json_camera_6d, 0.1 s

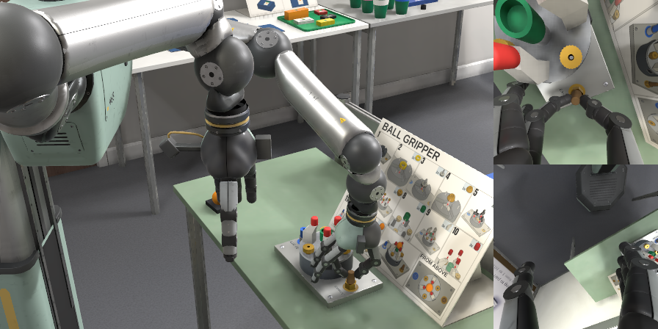R -19 79 934, 4 89 46, 5 -47 88, 126, tips 0 -75 145, 23 74 147, 0 74 147, -23 74 147. L 221 226 1361, -3 82 57, 100 5 -3, 10, tips 0 14 144, 23 -78 145, 0 -13 147, -23 -77 145. Base. Camera 897, -4 -89 -46
{"right": {"position": [-0.019, 0.079, 0.934], "rotation": [-0.998, 0.016, 0.063, 0.048, -0.465, 0.884], "gripper": 0.126, "thumb": [0.000, -0.075, 0.145], "index": [0.023, 0.074, 0.147], "middle": [0.000, 0.074, 0.147], "ring": [-0.023, 0.074, 0.147]}, "left": {"position": [0.221, 0.226, 1.361], "rotation": [0.055, -0.572, 0.819, 0.998, 0.054, -0.029], "gripper": 0.010, "thumb": [0.000, 0.014, 0.144], "index": [0.023, -0.078, 0.145], "middle": [0.000, -0.013, 0.147], "ring": [-0.023, -0.077, 0.145]}, "base": [0.000, 0.000, 0.000]}

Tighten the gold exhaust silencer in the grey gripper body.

{"right": {"position": [-0.019, 0.079, 0.934], "rotation": [-0.998, 0.015, 0.063, 0.048, -0.466, 0.884], "gripper": 0.126, "thumb": [0.000, -0.075, 0.145], "index": [0.023, 0.074, 0.147], "middle": [0.000, 0.074, 0.147], "ring": [-0.023, 0.074, 0.147]}, "left": {"position": [0.221, 0.226, 1.362], "rotation": [0.051, -0.574, 0.818, 0.998, 0.052, -0.026], "gripper": 0.012, "thumb": [0.000, 0.016, 0.144], "index": [0.023, -0.078, 0.145], "middle": [0.000, -0.015, 0.147], "ring": [-0.023, -0.077, 0.145]}, "base": [0.000, 0.000, 0.000]}
